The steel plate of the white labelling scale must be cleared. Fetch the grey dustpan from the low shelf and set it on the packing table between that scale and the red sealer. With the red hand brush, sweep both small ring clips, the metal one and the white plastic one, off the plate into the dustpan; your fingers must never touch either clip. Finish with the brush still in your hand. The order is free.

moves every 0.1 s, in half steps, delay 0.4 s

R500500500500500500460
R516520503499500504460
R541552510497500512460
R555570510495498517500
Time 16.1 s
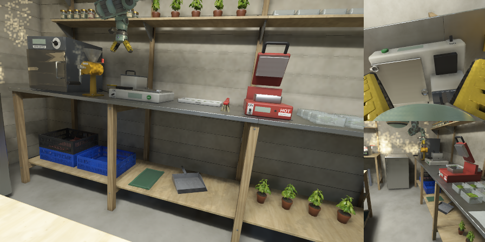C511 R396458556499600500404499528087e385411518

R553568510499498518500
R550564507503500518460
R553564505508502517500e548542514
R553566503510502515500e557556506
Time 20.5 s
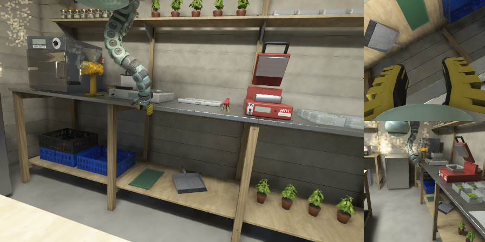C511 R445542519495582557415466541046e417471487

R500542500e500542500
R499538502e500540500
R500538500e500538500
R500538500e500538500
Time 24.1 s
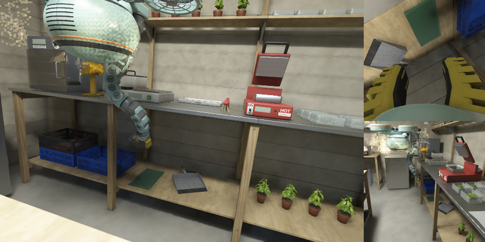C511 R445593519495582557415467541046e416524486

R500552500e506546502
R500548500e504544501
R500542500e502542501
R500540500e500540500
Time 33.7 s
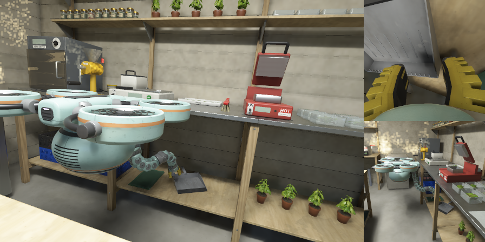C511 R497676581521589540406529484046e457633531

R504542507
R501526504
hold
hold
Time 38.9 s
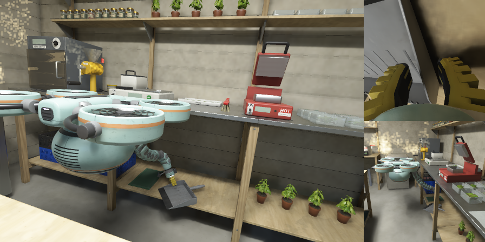C511 R496695578541589482476530593037e453630557

hold
hold
hold
R495474503
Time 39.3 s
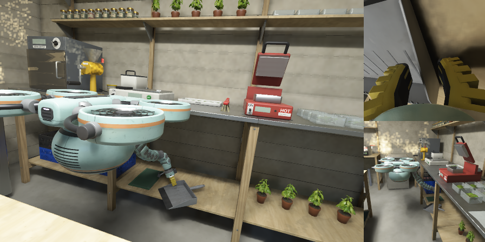C511 R496695578541589482476530593037e453630557

R489446503e472500490
R487438500502498501507e466492494
R499446483506496500500e465494485
R513452462511496497500e467500469
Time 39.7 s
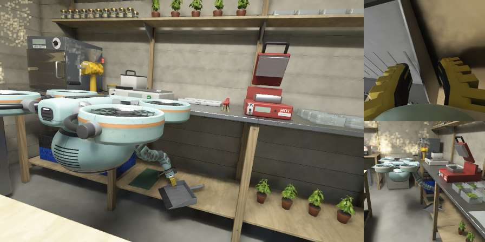C511 R495694578541589482476530592037e453630557

R520464446514494496500e470506460
R532480426516490494500
R541494412520488496500
R545500405523488494500
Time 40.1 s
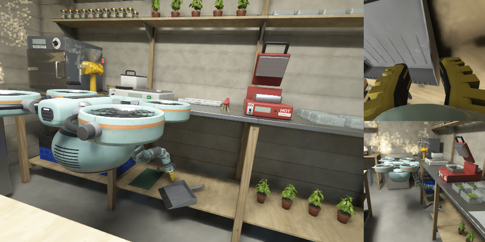C511 R494681576542590487474526593044e446630554

R547500405523488492500
R544498409523488492500
R541498410523486494500
R543498411525486495500
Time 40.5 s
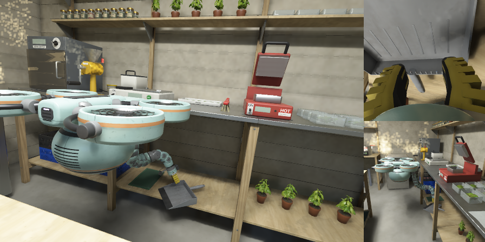C511 R502678560545589503468513594046e442633541

R543500411525486495500
R546498409525488495500
R539496418523490494500
R521498450513492498500
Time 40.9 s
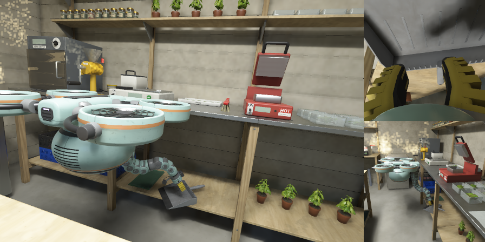C511 R512677540548585523460498592046e445637524

hold
hold
hold
hold
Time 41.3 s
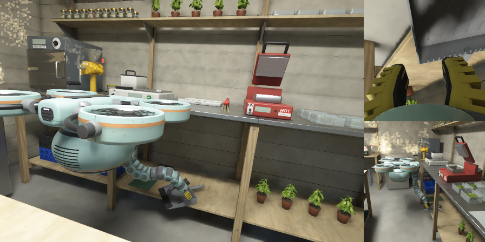C511 R521677521549578540452485587046e454639506

hold
R501500496
hold
hold
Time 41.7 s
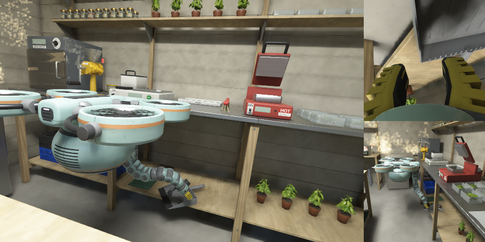C511 R521677522548577541451484586046e455638504

R501506502
R513534504501502498500
R522562509
R522562509
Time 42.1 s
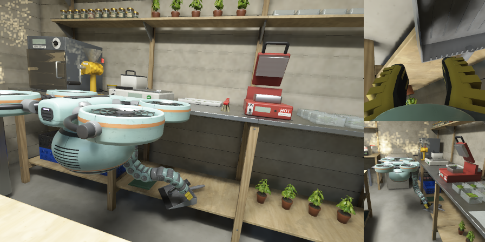C511 R521677521548577541451484586046e455638504

R519552508
R514546508
R510540509
R505522506
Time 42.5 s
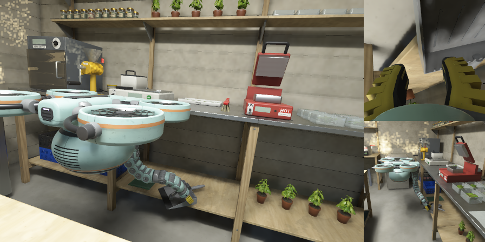C511 R524686523548577541452484586046e457640504

hold
hold
hold
hold
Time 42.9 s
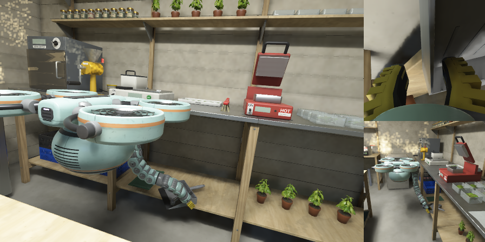C511 R527695524549577541452484586046e462641504

R502500501
R501500502
hold
hold
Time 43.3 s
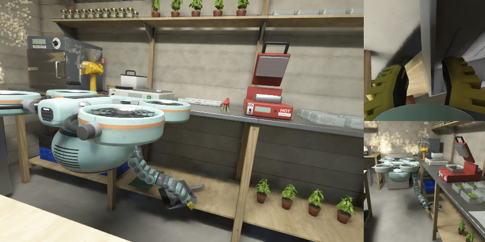C511 R527696524549577541452484586046e462641504

hold
R500502500
R500506500
R500510500
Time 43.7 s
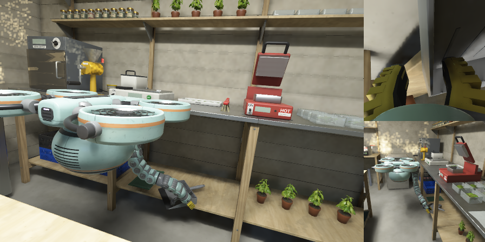C511 R527696525549577541452484586046e462641504

R501510498
R502510499
R500500500
hold
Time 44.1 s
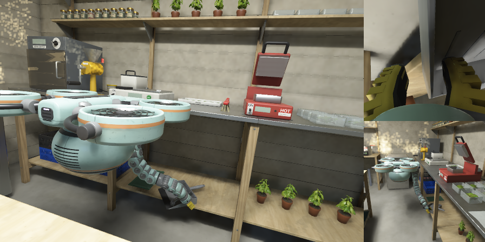C511 R527697525549577541452484586046e463641504

hold
hold
hold
hold
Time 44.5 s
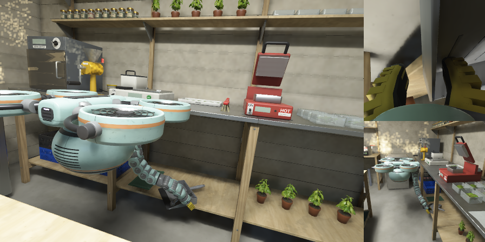C511 R527697525549577541452484586046e463642504

R500492500
R500486500500500500460
R500488500500500500460
R500496500500500500460
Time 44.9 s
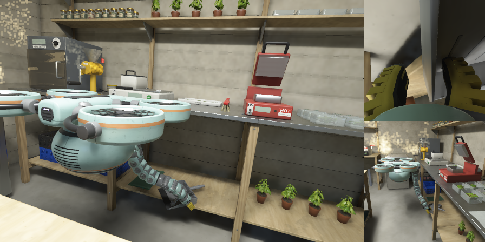C511 R527697525549577541452484586046e463642504

hold
hold
R500500500500500500460
R500500500500500500466
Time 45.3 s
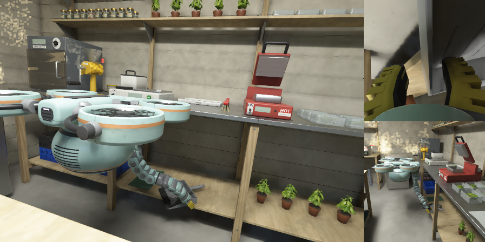C511 R527695525549577541452485586046e462641504

hold
hold
hold
hold
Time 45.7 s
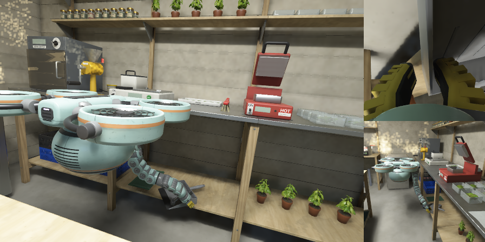C511 R527695525549577541452484586022e462641504

hold
hold
hold
R500500500
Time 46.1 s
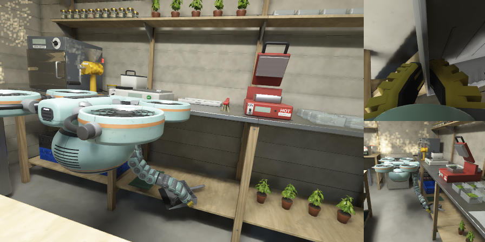C511 R527695525549577541452484587002e462641504

R500494500e500492500
R500482500e502480501
R500470500e502468501
R502462501e500462500
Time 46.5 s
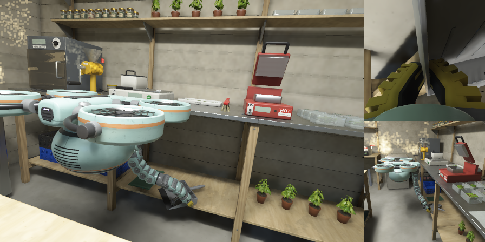C511 R527695525549577541452484587002e462641504

R502454501e500460500
R502446501e498458499
R502450501e498458499
R502456501e501458498
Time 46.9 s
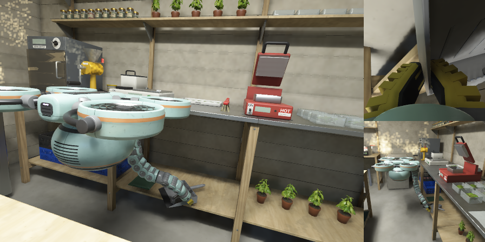C511 R527690524549577541452485586002e462637504

R502456501e501458498
R502458501e501458498
R502458501e501458498
R502456501e501458498
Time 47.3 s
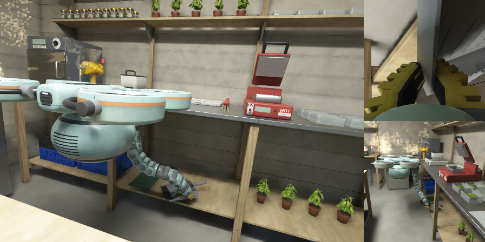C511 R527680525549577540452485587003e462629504

R500458500e501458498
R500458500e500458500
R500458500e501458498
R502456501e501458498
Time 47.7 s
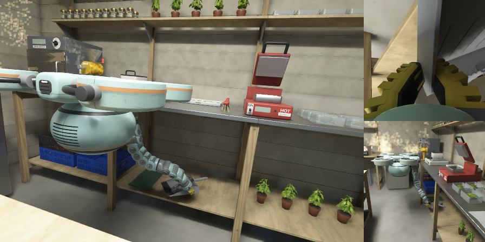C511 R527671524549577540452485587003e462620504

R501458502e502460499
R499458502e501460498
R500458500e501458498
R500458500e502458499
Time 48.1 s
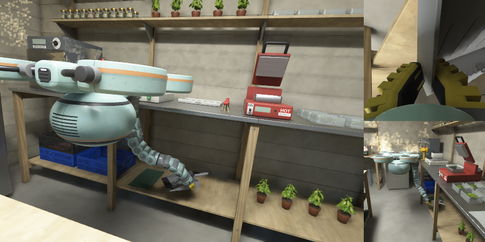C511 R527662524549577540452485587003e462610504

R502456501e502458499
R502460501e502458499
R500458500e502458499
R500456500503500503500e501458498
